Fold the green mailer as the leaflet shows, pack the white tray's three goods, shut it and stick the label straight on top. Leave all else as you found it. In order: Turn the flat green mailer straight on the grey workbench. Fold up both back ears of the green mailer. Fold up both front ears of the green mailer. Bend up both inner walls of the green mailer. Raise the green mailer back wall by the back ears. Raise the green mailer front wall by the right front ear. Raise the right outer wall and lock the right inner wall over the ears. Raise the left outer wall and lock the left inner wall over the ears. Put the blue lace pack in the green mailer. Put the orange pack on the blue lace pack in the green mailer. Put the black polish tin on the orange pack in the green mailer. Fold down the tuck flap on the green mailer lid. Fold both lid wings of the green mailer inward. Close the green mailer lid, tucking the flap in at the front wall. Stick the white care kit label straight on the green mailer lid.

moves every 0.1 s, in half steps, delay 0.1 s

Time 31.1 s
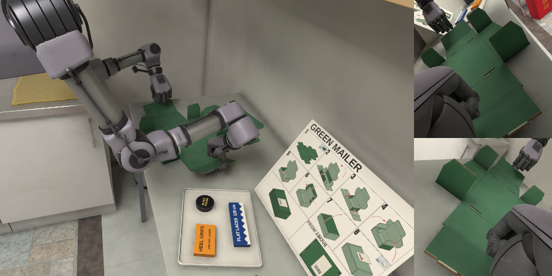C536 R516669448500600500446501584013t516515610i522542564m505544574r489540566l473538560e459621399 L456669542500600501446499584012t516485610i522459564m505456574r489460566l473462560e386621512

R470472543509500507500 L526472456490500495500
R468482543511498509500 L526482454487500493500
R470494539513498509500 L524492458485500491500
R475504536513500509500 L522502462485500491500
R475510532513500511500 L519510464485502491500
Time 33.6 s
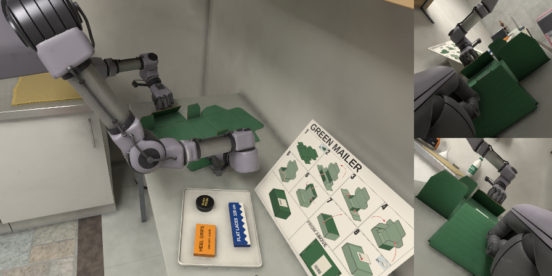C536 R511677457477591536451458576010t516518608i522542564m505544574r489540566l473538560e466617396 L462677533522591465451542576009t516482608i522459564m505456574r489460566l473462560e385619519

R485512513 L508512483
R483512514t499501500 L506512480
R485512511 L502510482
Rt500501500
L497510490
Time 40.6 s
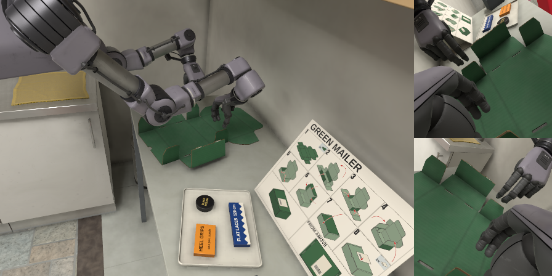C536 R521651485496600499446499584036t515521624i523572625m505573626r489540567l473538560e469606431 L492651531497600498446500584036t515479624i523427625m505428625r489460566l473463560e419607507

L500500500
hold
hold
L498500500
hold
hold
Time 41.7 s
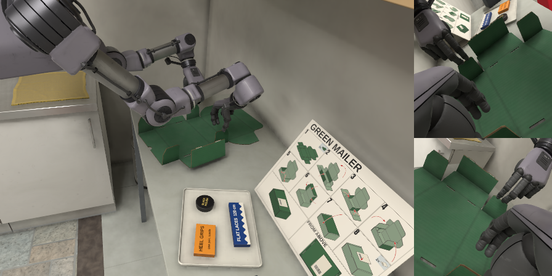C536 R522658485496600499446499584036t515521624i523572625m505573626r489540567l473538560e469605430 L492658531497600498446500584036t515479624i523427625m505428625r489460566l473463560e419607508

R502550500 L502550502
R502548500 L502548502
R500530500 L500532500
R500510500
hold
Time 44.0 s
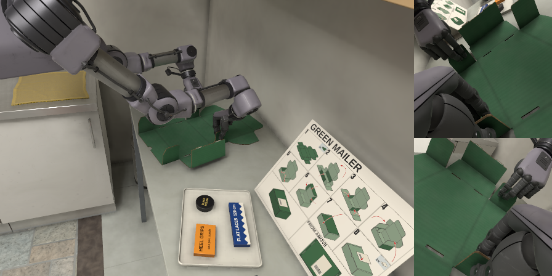C536 R522667486497600499446499584001t515536624i521552625m505552626r489540566l473538560e471604431 L492667532497600498446500584003t515465624i521446625m505448626r489460566l473463560e420606509

Rt505537480i498481491m500481488r500500497 Lt502480492i499509496m500510494r500500497l500500498
Rm500481488r500500497l500500498 Lt504467483i499515492m500517489l500500497
Rr500500497l500500498 Lt505465480i499516491m500519487r500500497
Rr500500497l500500498 Lt506465480i499517491m500520487r500500497l500500497
Rr500500497l500500498 Lt506465481r500500497
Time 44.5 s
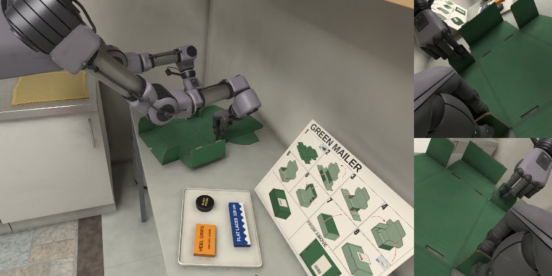C536 R522667486496600499446499584000t515539623i521550625m505550625r489540561l473538556e471604431 L492667532497600498446500584000t515461623i521449624m505449625r489460563l473463557e420606509

Lr500500497l500500498
Rr500501497l500501498 Lr500499497l500500498
hold
Lm500520487r500499498l500499498
Rr500501499l500501498
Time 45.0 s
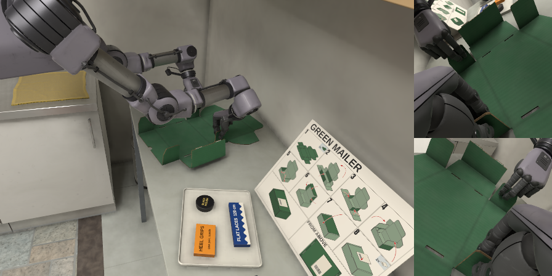C536 R522667486496600499446499584000t515539623i521550625m505550625r488541557l473539553e471604431 L492667532497600498446500584000t515461623i521449624m505449625r488459558l473462553e420606509

L502498502i499517492r500499498l500499498
hold
Rt507535481r500501499l500501499
Lr500499499l500499499
hold
R498502500503500492500 L498500500507500495500
R494502497512500481500 L494502497514500481500
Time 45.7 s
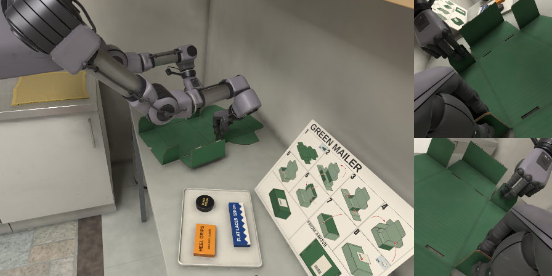C536 R522667486497600499446499584000t515539623i521550625m505550625r488543556l472540551e470605430 L492667532497600498446500584000t515461623i521449624m505449625r488457556l472461551e419607508

R487502493517500471500 L487504491518500474500
R483502488519500470500 L481502488519500470500
R483502488519500470500 L483500490519500470500
R483504488521502470500 L483502488521500470500
R481504488521502468500 L481504488521500470500m500521486l500499500
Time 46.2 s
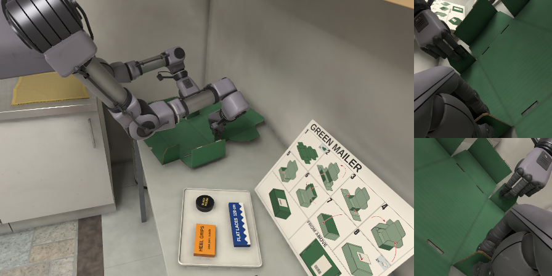C536 R520667485522597515446499584000t515539623i521550625m505550625r488543556l472540551e452617422 L490667531522596514446500584000t515461623i521449624m505449625r488457555l472461551e405618496

R481506486519500468500 L481506486521500470500
R479508486519500470500 L479506488521500470500
R479510486519500470500 L477508486519500470500
R475512484521500468500 L475512484519500468500
R471516483521500468500 L474514482521500468500
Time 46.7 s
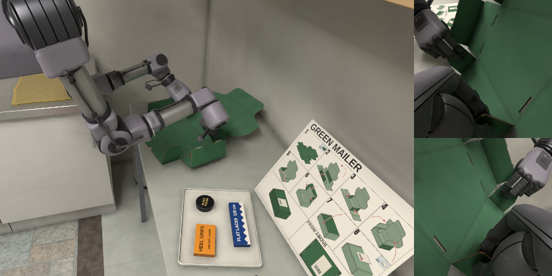C536 R516666482547583531446499584000t515539623i521550625m505550625r488543556l472540551e435624414 L487666528548583530446500584000t514461623i521449624m505449625r488457555l472460551e389624484

R477516484514500475500 L477514484516500475500
L485512491
R496508498
R500508500500502500500
R496508498
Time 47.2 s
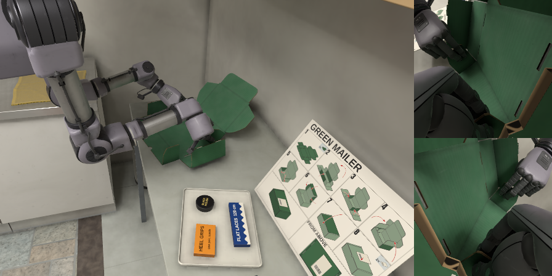C536 R514667480558572538446500584000t515539623i521550625m505550625r488543556l472540551e428625410 L484667527559572537446500584000t514461623i521449624m505449625r488457555l472460551e383626480

hold
Lt508465481i499516492
hold
R492510495 L492510495
R485516489 L485514489
R479520486495500506500 L479518484497500506500
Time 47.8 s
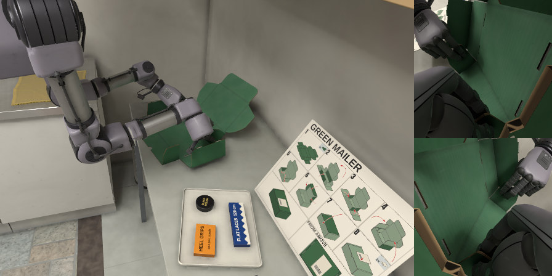C536 R513667480559571538446500584000t515538623i521550625m505550625r488543556l472540551e427625409 L483667526559572538446500584000t515461623i521449624m505450625r488457555l472460551e382626479

R477522484491500513500 L477522484493500513500
R479526486488500519500t508536480 L479524486488500519500
R481528486486500521500 L479528488486498521500
R481532486486500523500 L481532488484498523500
R483532488486500523500 L483532490484500523500
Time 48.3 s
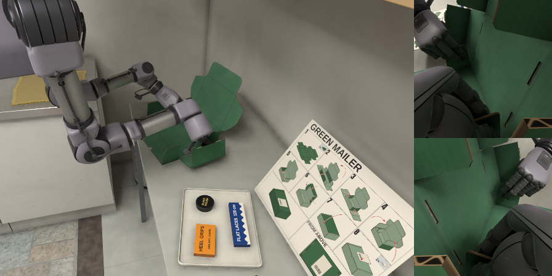C536 R509671477550580533446500584000t514538624i521550625m505550624r488543556l472540551e428625410 L479671523551580533446500584000t514462624i521450624m505450624r488457555l472460551e383625479

R489526491488502519500 L488526495488500519500
L492518497t508463480i499514493
L494512497
R496512496498500504500
hold
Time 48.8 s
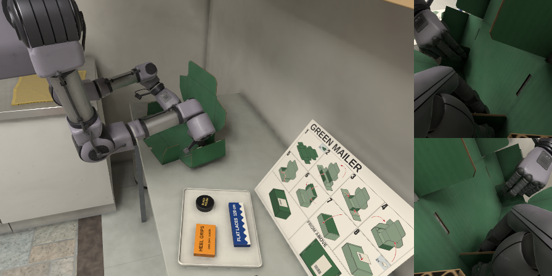C536 R507674476543586528446500584000t514538624i521549625m505550624r488543555l472540551e429625411 L478674522544586528446500584000t514462624i521450624m505451623r488457555l472460551e384625480

hold
Rt505520492i499491496m500491496
Rt500499500i500499500m500499500
Ri500501500m500501500
hold
Rt500500499i500501499m500500499
R496510496i500501500m500500499 Lt509463479m500519489
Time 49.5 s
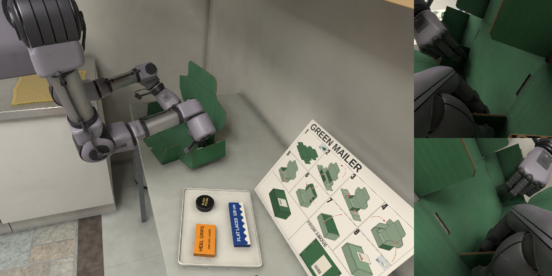C536 R507674476543586528446500584001t514535624i521551625m505552624r488543555l472540551e429625411 L477674522544586528446500584000t514462624i521450624m505450623r488457555l472460551e384625480

Rt501496500i501505500m500505500
Rt501492500i501511500m500512500r500500504l500499504
Rt501490501i501513501m500514501r500498506
Rt501490501i501514501m500513501r501497511l500499504
Rm500508501l500499504
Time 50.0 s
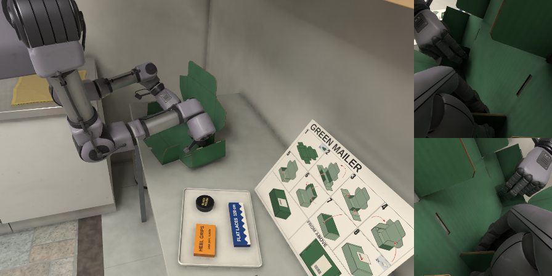C536 R507674476543586528446500584026t515525624i522566625m505567625r488541557l472539555e429625411 L478674522544586528446500584000t515462624i521450624m505451623r488457555l472460551e384625480

Rt500497500i501505500r500498514l500499504
Rr500500513l500499504
Rt500501500i500501500m500501500r500501513l500499502
Rr500502512
hold
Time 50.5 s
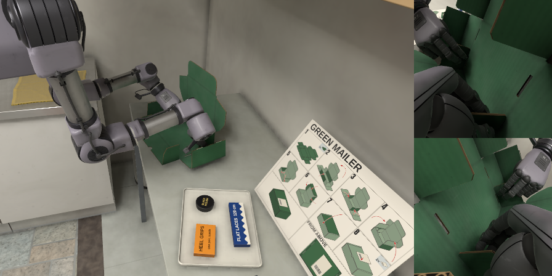C536 R507673475543585529446499584033t515523624i523571625m505571625r489538565l473538559e429625410 L478674522543586528446500584000t515462624i521450624m505451623r488457555l472460551e385625480

Rr500503511
hold
R486498497497498506500
R469460485501496508500r500503509
R454428472505496509500r500503505
R443412461507496507500r500500495
